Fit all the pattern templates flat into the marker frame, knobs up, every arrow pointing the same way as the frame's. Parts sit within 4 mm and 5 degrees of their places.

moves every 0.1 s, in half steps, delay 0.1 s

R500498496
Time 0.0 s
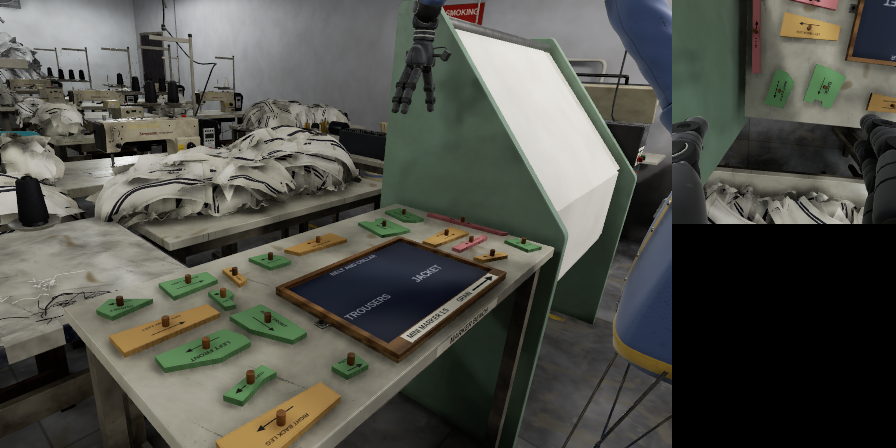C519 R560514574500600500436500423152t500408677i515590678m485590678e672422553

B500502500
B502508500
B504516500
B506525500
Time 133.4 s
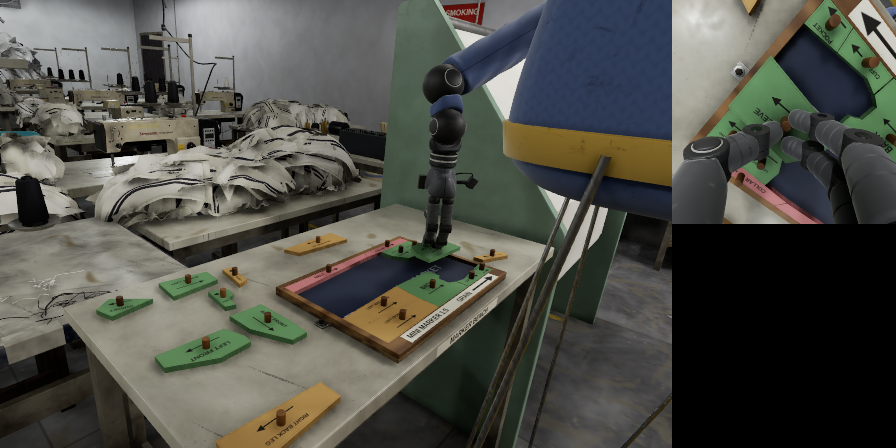C519 R563587483501600500495500400001t500487676i515514679m485508677e643446532

hold
hold
R498496498
hold
hold
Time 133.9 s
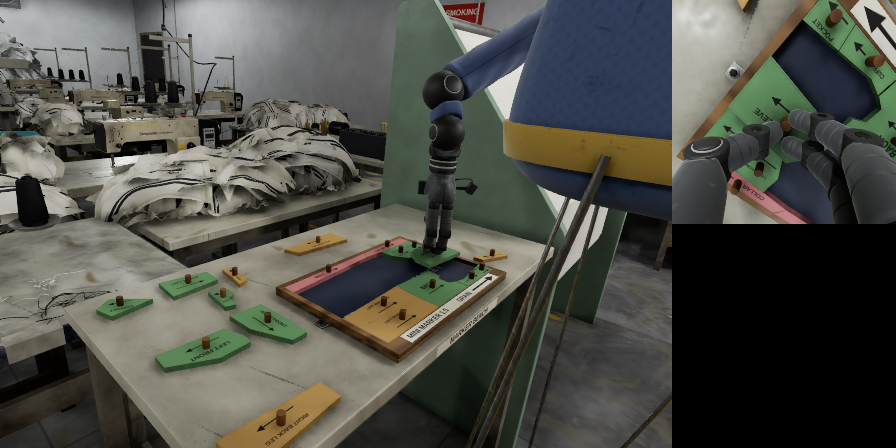C519 R563589483500600500495500400001t500487676i515514679m485508677e642448531

hold
hold
R500498498
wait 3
R498498496
R498502496
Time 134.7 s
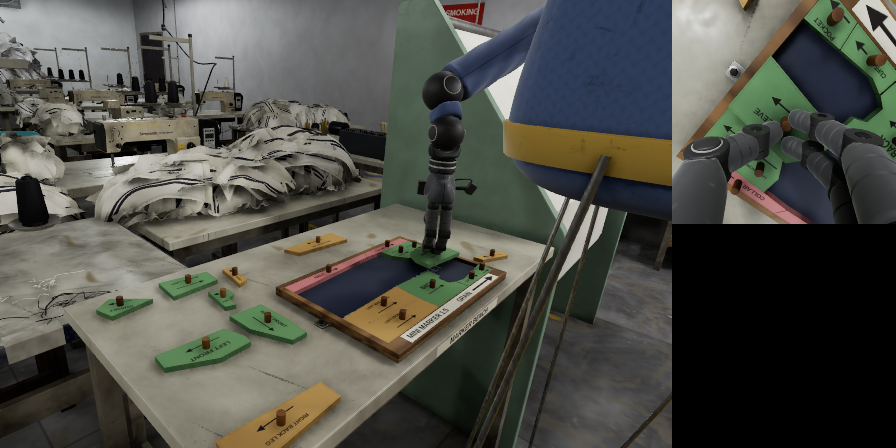C519 R562589483500600500495500400001t500487676i515514679m485508677e642448531

R500504498
R500504498
R500506496
R500508496
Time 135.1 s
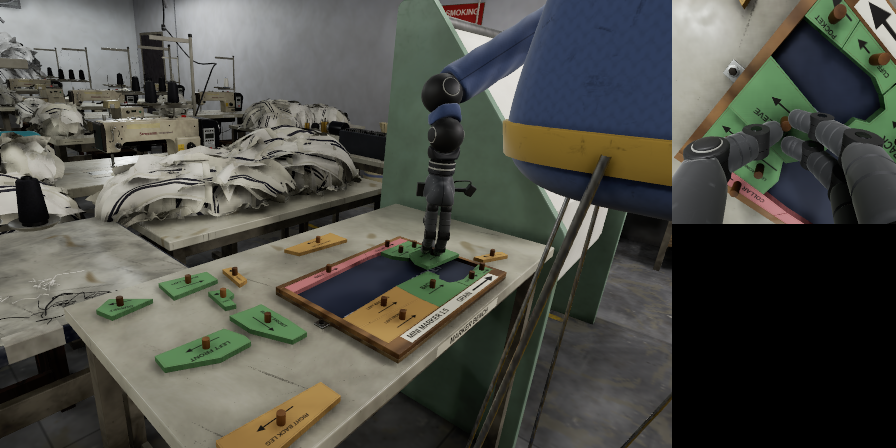C519 R562590483500600500495500400001t500487676i515514679m485508677e642448531

R502508498
R502506500
R502504500
R500502500
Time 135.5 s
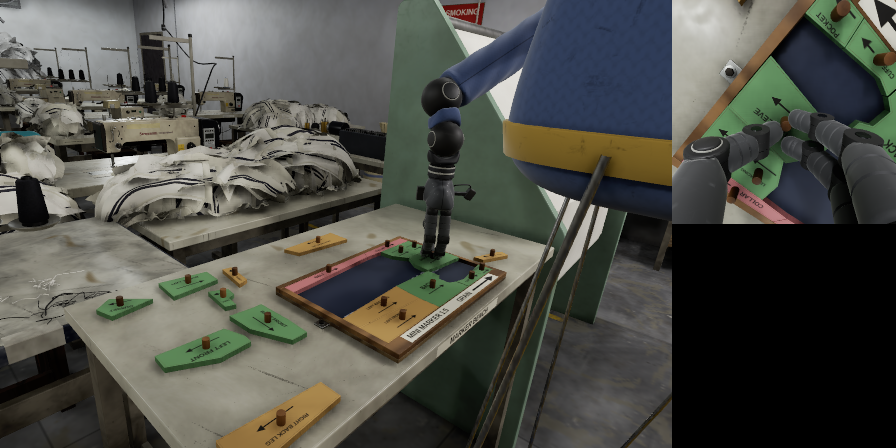C519 R562593483500600500495500400001t500487676i515514679m485508677e641450531

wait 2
R500498498
hold
Rt500502499i500495498
Rt500501500i500498500
Rt500499500i500501500m500501500
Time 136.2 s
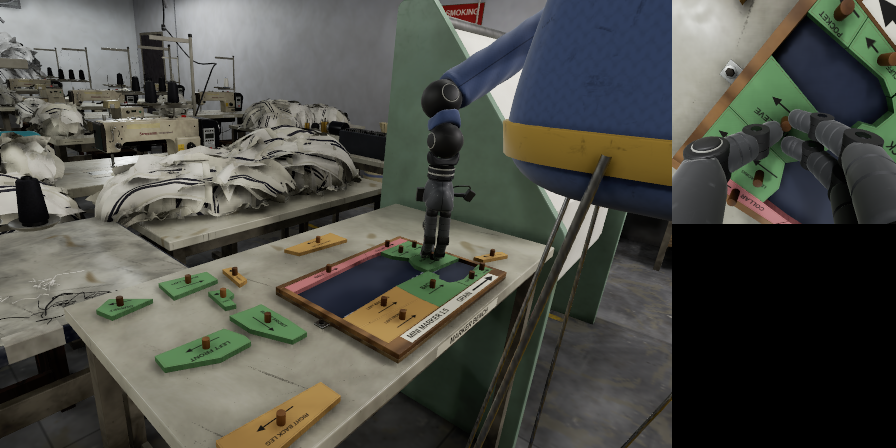C519 R562593484500600500495500400002t500486677i515515679m485508677e641450531

Rt500498500i500502500m500503500
Rt500496500i500504500m500504500
Rt500496500i500504500m500505500
hold
Ri500500499m500504501
R500494498t500497500i500502499m500506501
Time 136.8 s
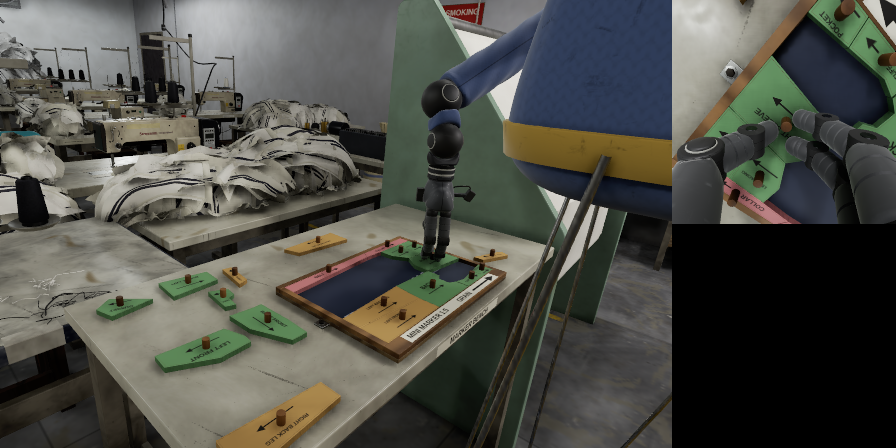C519 R562593484500600500495500400011t500482677i515518679m485513677e641450531

R500482498t500496500i500503499m500507501
R504468498i500503500
R522452504e544470495
R545446511500498500500e575466485
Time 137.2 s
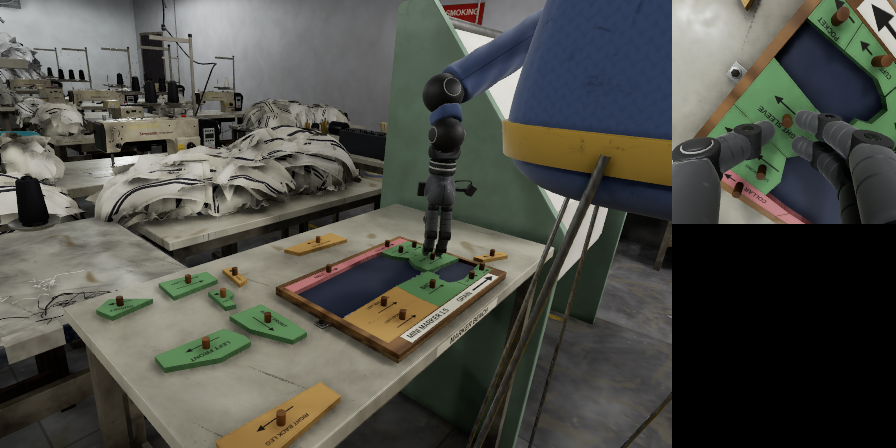C519 R563589484500600500495500400019t500479677i515520678m485520678e643448531

R575462523500496500500e610472472
R596484529e625476461
R604496533500496500500e632480451
R606500533
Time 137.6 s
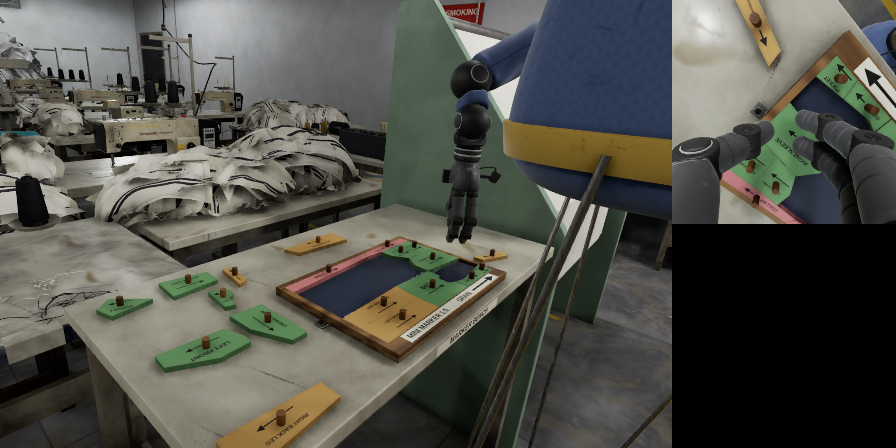C519 R580583490500600500497500400020t500478677i515521678m485520678e664442526

R602508533500496500500
R594516531
R569520521502498498500
R539518511
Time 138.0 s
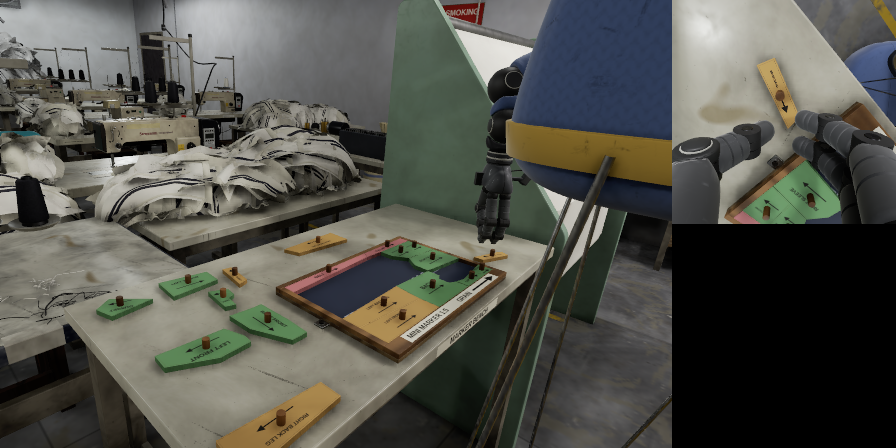C519 R601586497500600499499499400020t500478677i515521678m485520678e689439513

R516510503
hold
hold
R500496498
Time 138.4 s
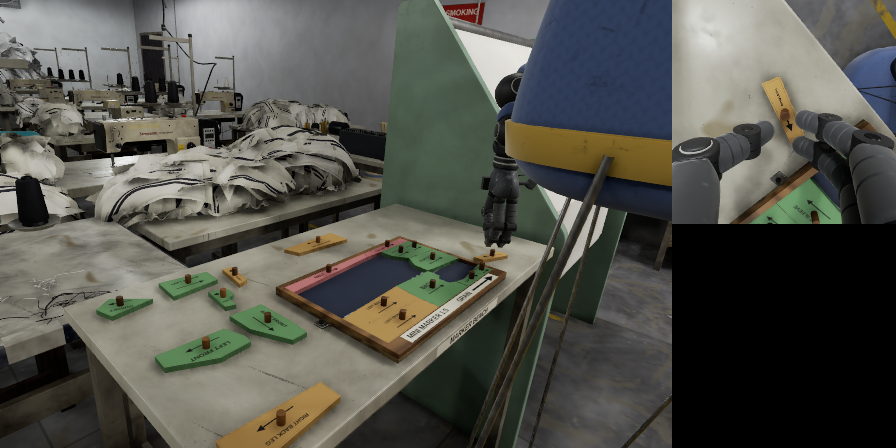C519 R605588498500600500500500400020t500478677i515521678m485520678e693439511

R500498498
R500506498
R500516496t500503500i500496500m500497500
R500524498t500503499i500498499m500498499
R498526498t500503500i500497500m500497500
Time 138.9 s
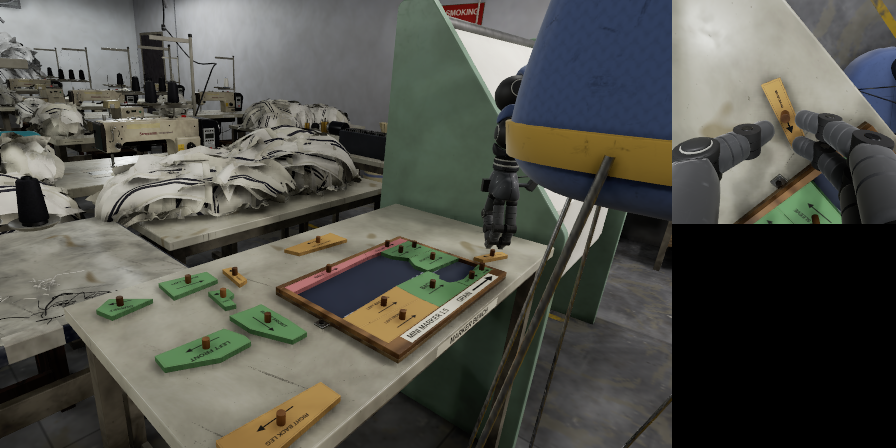C519 R605590498500600500500500400019t500479677i515520678m485520678e692440512

R500520496t500503499i500498499
R500514496t500501500i500499500
Rt500503499i500498499m500498499
Rt500499500i500500501m500499500
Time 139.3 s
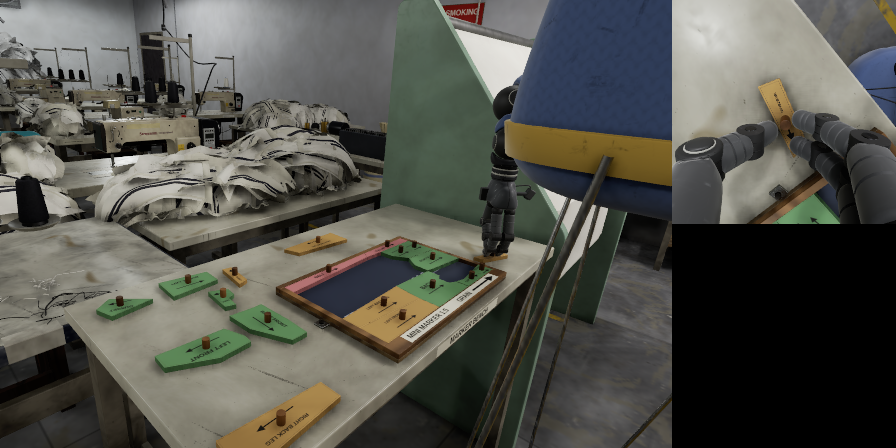C519 R605595498500600500500500400012t500482676i515517678m485517678e689441513

hold
Rt500503501i500497501m500496501
Ri500495500
Ri500494500m500495500
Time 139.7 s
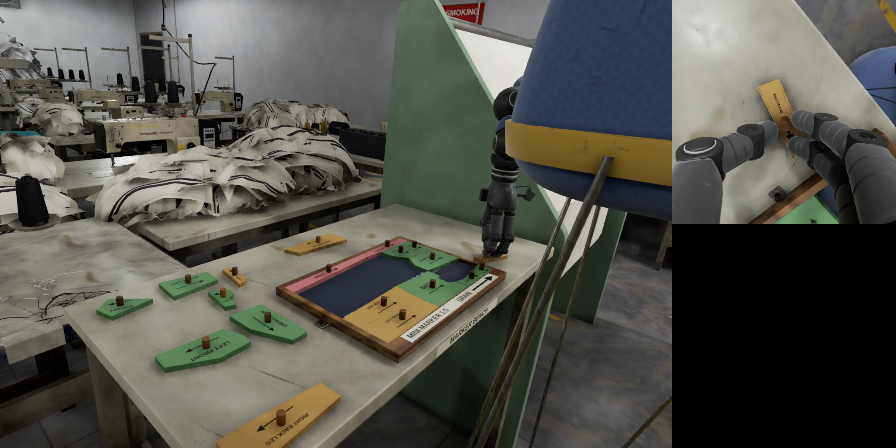C519 R605595498500600500500500400009t500483677i515516678m485515678e689441513

Rt500505500i500494500m500494500
Rt500501500i500499500m500494500
Rt500503498i500497498m500499499
Rt500504497i500495497m500499498
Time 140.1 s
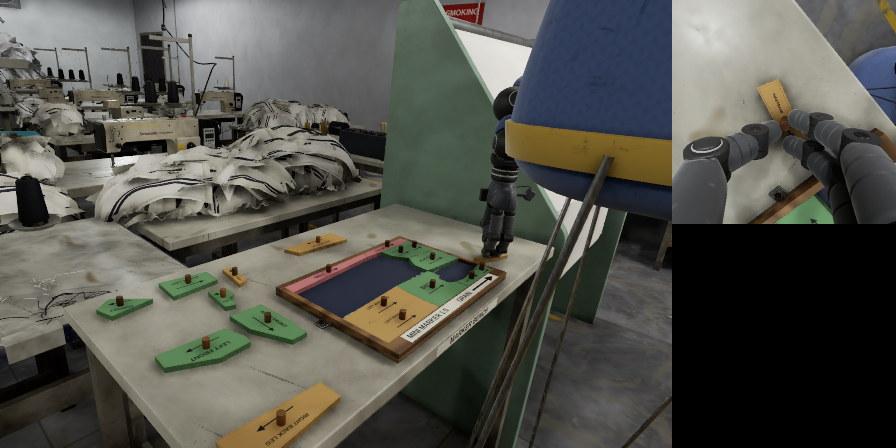C519 R605595498500600500500500400003t500486677i515514679m485509679e689441513

Rt500504498i500495498
R500494498t500504499i500494498m500499499
R500488498m500499500
R500478498
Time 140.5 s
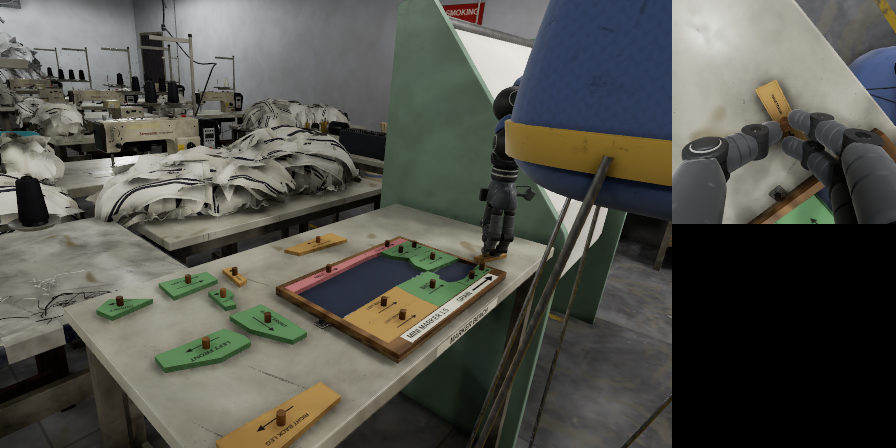C519 R605595498500600500500500400001t500487676i515513678m485508677e689441513

R500466498
R500460498
R500462496
R500472496
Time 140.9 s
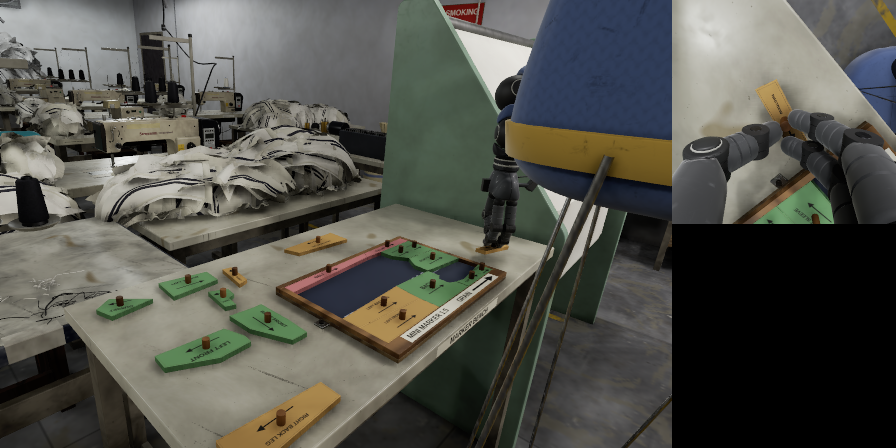C519 R605588498500600500500500400001t500487676i515513679m485508677e693439511

R500486498
hold
hold
hold
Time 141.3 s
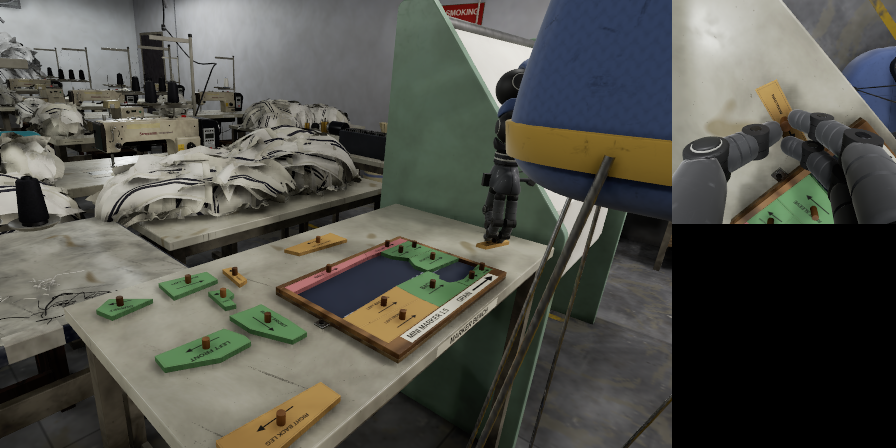C519 R605586498500600500500500400001t500487676i515513679m485508677e694439510

R496484494500494500500
R489472489500488500500
R477472484500478500500
R465480480500470500500
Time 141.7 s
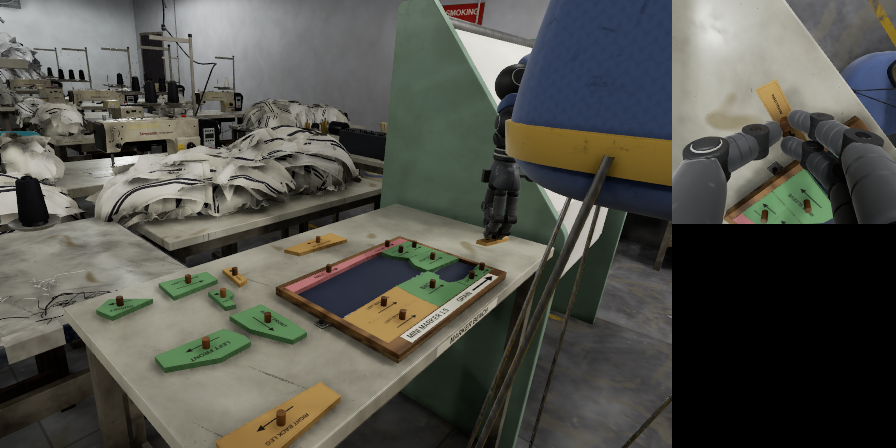C519 R603582497500600500506500400001t500487676i515513679m485508677e694438510

R459488477500464500500
R458494475500462500500
R460496475500462500500
R460498475500462500500
